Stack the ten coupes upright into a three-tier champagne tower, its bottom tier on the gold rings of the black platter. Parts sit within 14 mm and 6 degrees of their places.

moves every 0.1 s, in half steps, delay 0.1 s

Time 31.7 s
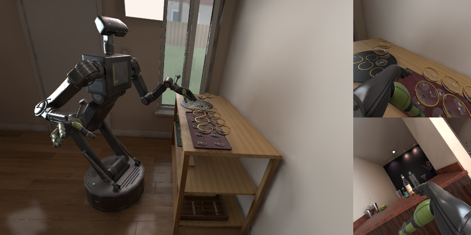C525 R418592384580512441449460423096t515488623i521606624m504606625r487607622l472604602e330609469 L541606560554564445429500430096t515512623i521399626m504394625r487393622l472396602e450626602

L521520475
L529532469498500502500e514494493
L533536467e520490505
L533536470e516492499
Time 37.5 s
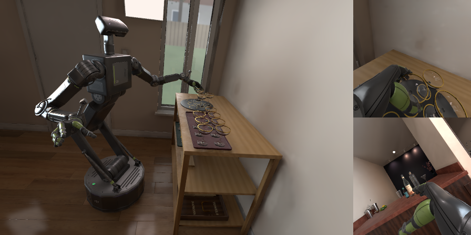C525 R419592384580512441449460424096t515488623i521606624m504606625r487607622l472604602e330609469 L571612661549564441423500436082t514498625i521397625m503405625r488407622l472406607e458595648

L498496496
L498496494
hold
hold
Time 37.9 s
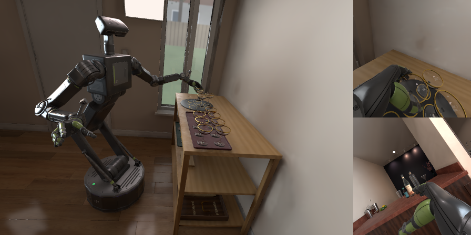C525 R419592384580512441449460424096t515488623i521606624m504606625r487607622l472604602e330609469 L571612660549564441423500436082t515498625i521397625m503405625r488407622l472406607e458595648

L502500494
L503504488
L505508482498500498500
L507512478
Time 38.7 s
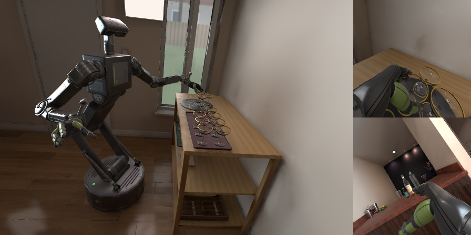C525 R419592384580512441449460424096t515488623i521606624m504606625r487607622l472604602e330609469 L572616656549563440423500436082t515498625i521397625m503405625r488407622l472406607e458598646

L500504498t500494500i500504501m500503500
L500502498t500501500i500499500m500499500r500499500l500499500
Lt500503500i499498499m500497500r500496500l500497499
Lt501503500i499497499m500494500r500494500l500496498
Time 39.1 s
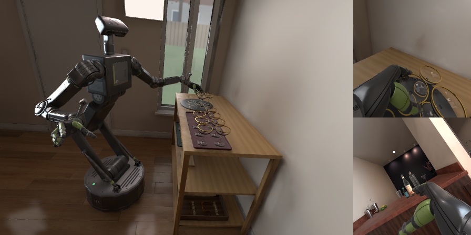C525 R419592384580512441449460424096t515488623i521606624m504606625r487607622l472604602e330609469 L573617656550563441423500436085t515500624i522396625m503405626r488407622l472406607e458598645

Lt501513498m500489500r500488500l500493497
Lt500513498m500492500l500492496
Lt500509499i499500500
Lt500501500l500496498
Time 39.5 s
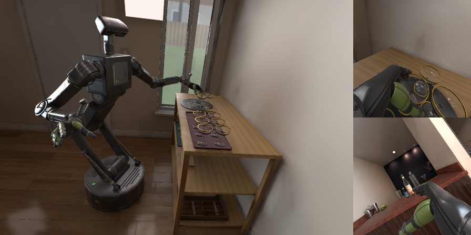C525 R419592384580512441449460424096t515488623i521606624m504606625r487607622l472604602e330609469 L573618656549563440423500436096t516511623i521393624m503395626r488395622l472399604e458598645

L498496500
L492490506
L487480515
L473464529i500501500
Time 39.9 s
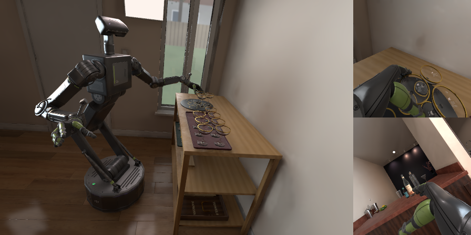C525 R419592384580512441449460424096t515488623i521606624m504606625r487607622l472604602e330609469 L572617657549563440423500436096t515512623i521393624m503394626r488394622l472396602e458598646

L464452538500502500500
L463444530
L470444505500502500500
L479446469500502500500
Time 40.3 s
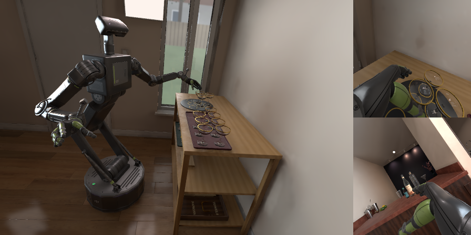C525 R419592384580512441449460424096t515488623i521606624m504606625r487607622l472604602e330609469 L565607664549563440423500437096t515512623i521395624m503394626r488394622l472396602e453595651

L489448434500504500500
L498458410500506500500
L503470398500506502500
L507480394500506500500e508506492
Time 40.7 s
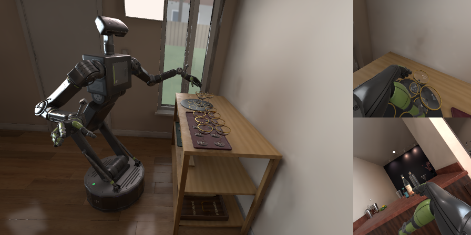C525 R418592384580512441449460424096t515488623i521606624m504606625r487607622l472604602e330609469 L563597649547563439421500439096t515512623i521394624m503394626r488394622l472396602e450595653

L507486394500506500500e513508485
L509494393500506500500e521514477
L511496391500506500500
L511500391500506500500
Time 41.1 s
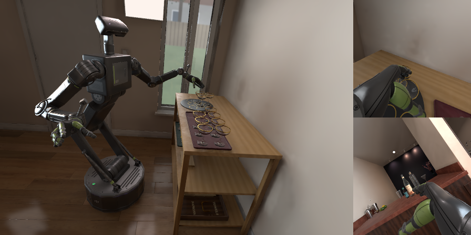C525 R419592384580512441449460424096t515488623i521606624m504606625r487607622l472604602e330609469 L564595629545564437419500442096t515512623i521394624m503394626r488394622l472396602e453598649

L511502393500506500500
L511508395500506500500
L511510395500508500500
L513512395
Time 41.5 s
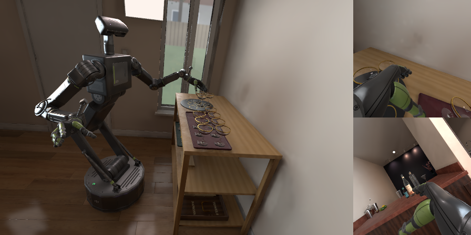C525 R419592384580512441449460424096t515488623i521606624m504606625r487607622l472604602e330609469 L567596603542564435416500446096t515512623i521394624m503394626r488394622l472396602e460601641

L513516395500506500500
L511520395500506500500
L511520397500504500500
L510522405500504500500
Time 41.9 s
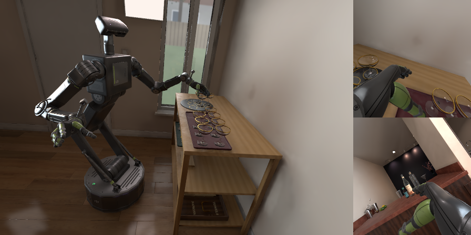C525 R419592384580512441449460424096t515488623i521606624m504606625r487607622l472604602e330609469 L569600580539564434414500449096t515512623i521394624m503394626r488394622l472396602e466606629

L510520417
L507516442
L504510464
hold
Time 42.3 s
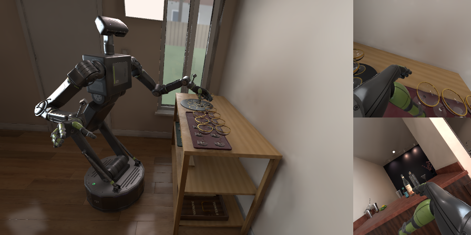C525 R419592384580512441449460423096t515488623i521606624m504606625r487607622l472604602e330609469 L571605564538564433413500451096t515512623i521394624m503394626r488394622l472396602e470608617

L500500498
L498500502
hold
L500498500
L504504496
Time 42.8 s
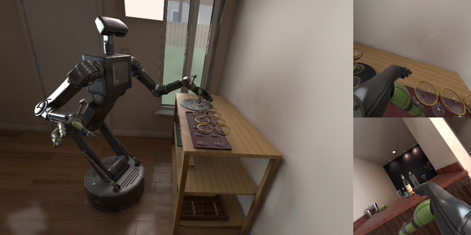C525 R419592384580512441449460423096t515488623i521606624m504606625r487607622l472604602e330609469 L571605563538564433413500451096t515512623i521394624m503394626r488394622l472396602e471609615

L509512488
L517526475
L522534463
L524538457
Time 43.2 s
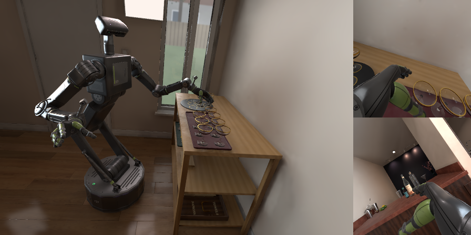C525 R419592384580512441449460423096t515488623i521606624m504606625r487607622l472604602e330609469 L573607561538564433413500451096t515512623i521394624m503394626r488394622l472396602e471609612

L522536461
L519532467
L515524473
L509516482
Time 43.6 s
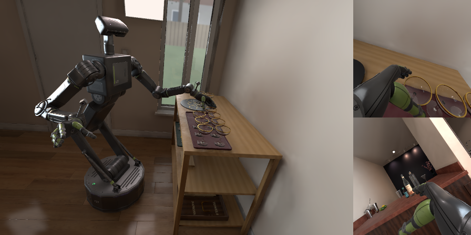C525 R419592384580512441449460423096t515488623i521606624m504606625r487607622l472604602e330609469 L578616551538564433413500451096t515512623i521394624m503394626r488394622l472396602e473609604

L505512488t500495502i500508502m501505500r500505500l500503502
L504506494i500510502
L502502498i500509501l500503502
Lt499500500i501500500m500504500r500504500l500504502
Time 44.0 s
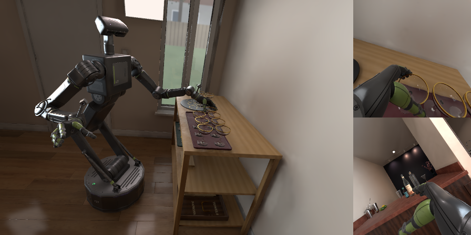C525 R419592384580512441449460423096t515488623i521606624m504606625r487607622l472604602e330609469 L580619548538564433413500451096t516510624i521400625m504398626r488398622l472398603e474609601

Li500498500m500504500r500504500
Lm500504500l500503502
Lm500504500r500504500
Lm500505500r500504500l500502501
Lr500504500l500505502
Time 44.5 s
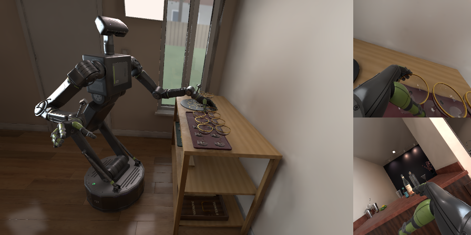C525 R419592384580512441449460423096t515488623i521606624m504606625r487607622l472604602e330609469 L580619548538564433413500451094t515510624i521399625m504403626r488402622l472402605e474609601

Lm500505500r500504500l500505502
Lm500505500r500504500l500505502
Lt500497501m499500500r500502500l500504501
Lt500488503i500506501m500501500l500497499
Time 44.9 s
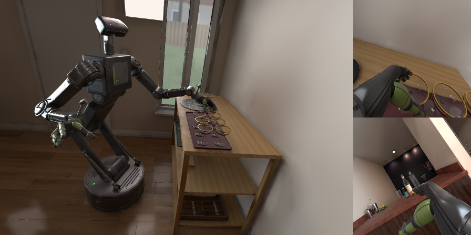C525 R419592384580512441449460423096t515488623i521606624m504606625r487607622l472604602e330609469 L580619548538564433413500451092t515510624i521399625m504408626r488409622l473410609e474609601

Lt500478504i500511502m500503500
Lt500472503i500514502m500507499
Li499514502m500509499
Lt500479502i499515502m500510499
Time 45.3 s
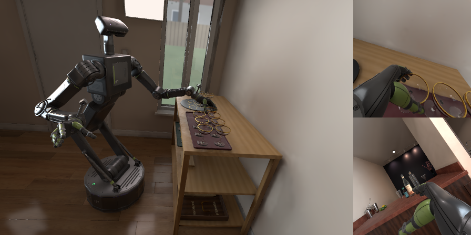C525 R419592384580512441449460423096t515488623i521606624m504606625r487607622l472604602e330609469 L580619548538564433413500451082t515501626i521401625m504407625r488409622l472407608e474609601

L500500504i499516502m501511499
L500500506
hold
hold
hold
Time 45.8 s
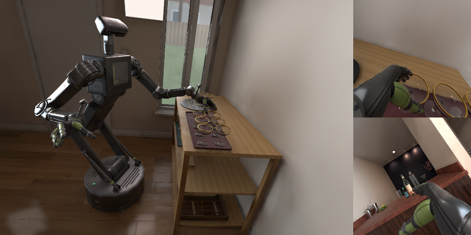C525 R419592384580512441449460423096t515488623i521606624m504606625r487607622l472604602e330609469 L580619548538564433413500451082t515502625i521402625m504407625r488409622l472407608e474609601

L498488506
L496478510e505492514
L495464516498498500500
L489458525498496500500
L476460543500490500500
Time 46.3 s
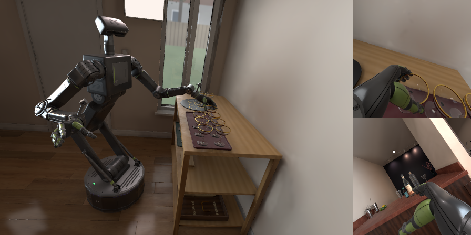C525 R419592384580512441449460423096t515488623i521606624m504606625r487607622l472604602e330609469 L580617550538564433413500451082t514502625i521402625m504407625r488409622l472407608e474608603

L459468564500484500500
L448476580500476500500
L442482589500470500500
L442488593500466500500
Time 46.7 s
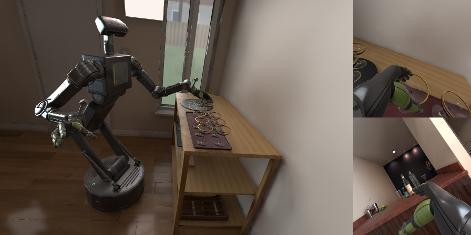C525 R419592384580512441449460423096t515488623i521606624m504606625r487607622l472604602e330609469 L572609563546564438420500440082t514502625i521402625m504407625r488409622l472407608e469611610

L444490591500464500500t502481502m500509500e454524536
L446492589500464500500
L450496586500462500500
L454498584500462500500
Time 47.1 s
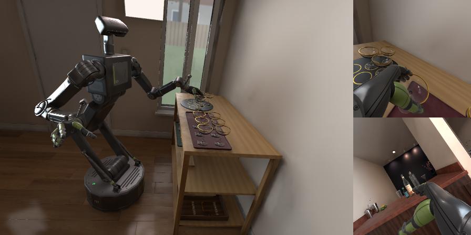C525 R419592384580512441449460423096t515488623i521606624m504606625r487607622l472604602e330609469 L562607580559564450435500424083t515502625i521402625m504407626r488409622l472407608e459617618

L456498584500462500500
L458500586500462500500e471510515
L462502586500462502500e475506517
L464504592500462502500e477504515
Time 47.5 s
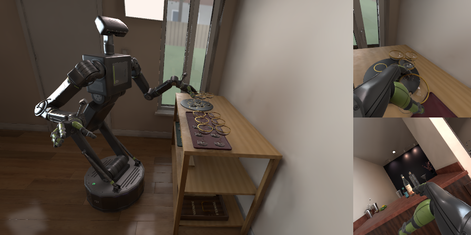C525 R419592384580512441449460423096t515488623i521606624m504606625r487607622l472604602e330609469 L552607601571564470462500408082t515502625i521402625m504408626r488409622l472407608e452620621

L468506596500462500500e477504513
L477510601500464500500t500481502m501509499e481502515
L485512603500466500500e487498517
L500516596500472502500e497494516
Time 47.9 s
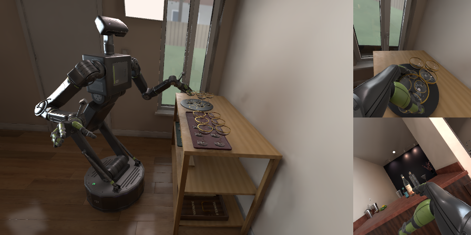C525 R418592384580512441449460423096t515488623i521606624m504606625r487607622l472604602e330609469 L545608623577564491488499401082t515502625i521402625m504408626r488409622l472407608e447621624

L514516583500478500500e505492514
L519514559500484500500
L516508533502490500500
L509502514
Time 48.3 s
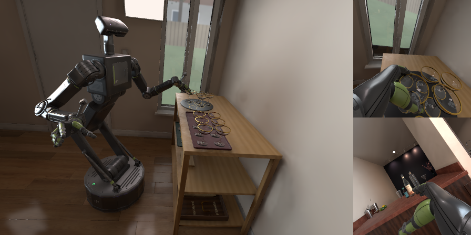C525 R419592384580512441449460424096t515488623i521606624m504606625r487607622l472604602e330609469 L546611640577564503504499400083t515502625i521402625m504408626r488409622l472407608e447620627

hold
hold
hold
hold
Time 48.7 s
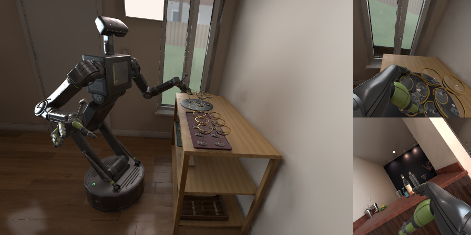C525 R419592384580512441449460424096t515488623i521606624m504606625r487607622l472604602e330609469 L548612643577564506507500400082t515502625i521402625m504408626r488409622l472407608e448619627

hold
L502500496
Lt500482502
L500498498
hold
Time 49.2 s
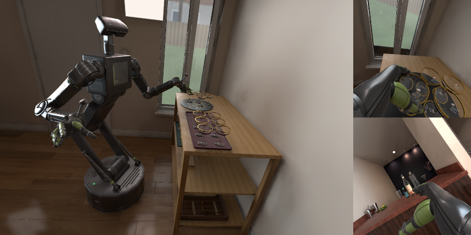C525 R419592384580512441449460424096t515488623i521606624m504606625r487607622l472604602e330609469 L548613642577564506507500400083t515502625i521402625m504407626r488409622l472407608e448619627

hold
L506500500
L512504499500500498500
L520510499498500496500
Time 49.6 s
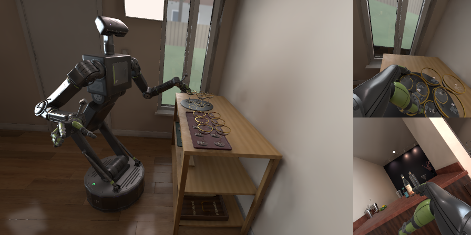C525 R419592384580512441449460424096t515488623i521606624m504606625r487607622l472604602e330609469 L549613642577564506507500400083t514502625i521402625m504407626r488409622l472407608e448619627

L522514501498500494500
L518514501
L510516500
L504512500t502483502
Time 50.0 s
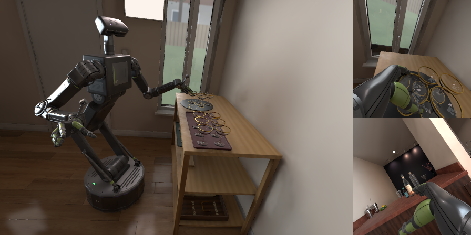C525 R419592384580512441449460424096t515488623i521606624m504606625r487607622l472604602e330609469 L553616643579562505507499400083t514502625i521402625m504407626r488409622l472407608e449619625

L500510500t501487502i499511502m500507500
L500506500t500496501i500504501m500502500
Lt499501500i500499500m500499500r500499500l500499500
L500504500t499502500i500498500m500497500r500496500l500497499
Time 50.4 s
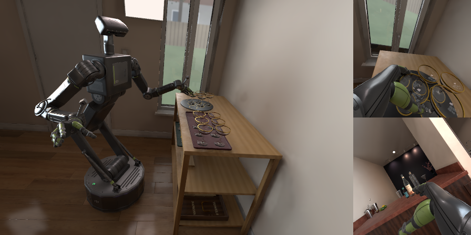C525 R418592384580512441449460424096t515488623i521606624m504606625r487607622l472604602e330609469 L553618643579561505507499400084t515504625i521401625m504407626r488409622l472407608e449620624

Lt500502500i500495500m500495500r500494500l500495498
Lt500503499i500495499m500487500r500486500l500490495
Lt500504499i500496499
Lt500505498m500492499l499493496
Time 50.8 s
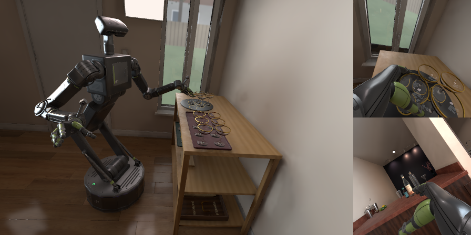C525 R418592384580512441449460423096t515488623i521606624m504606625r487607622l472604602e330609469 L553618642579562505507499400095t515508624i521396624m504401626r488402622l473402606e449620624

Lt501503499m500498499l499496498
L498496500i500501500
L490490498
L480482499e488500511
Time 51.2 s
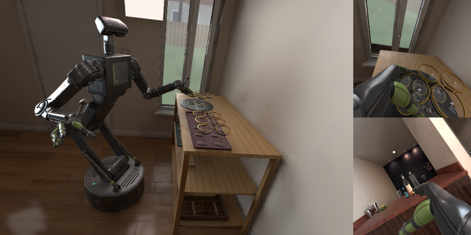C525 R419592384580512441449460424096t515488623i521606624m504606625r487607622l472604602e330609469 L553618643579562505507499400096t515513623i521394624m504394625r488394622l472396603e448620624

L460468496e479502517
L444456493e471504517
L439452477500506500500
L444452458500512500500
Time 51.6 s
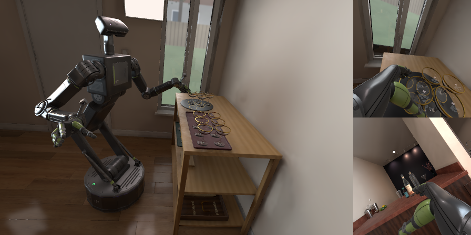C525 R419592384580512441449460424096t515488623i521606624m504606625r487607622l472604602e330609469 L545612642579561505507499400096t515513623i521395624m504394625r488394622l472396602e444620627

L457462432502516500500
L470470411502518500500e501506488
L482480401500522502500e509504484
L489484398500524502500e515504477
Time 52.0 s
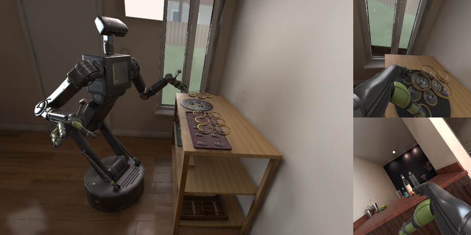C525 R418592384580512441449460424096t515488623i521606624m504606625r487607622l472604602e330609469 L536604631579561498498499400096t516513623i521394624m504393625r488394622l472396602e441622626

L497490396500526502500e519506471
L501494396500526500500e521506471
L505496398500528500500e521504469
L507498398502530502500e521502467
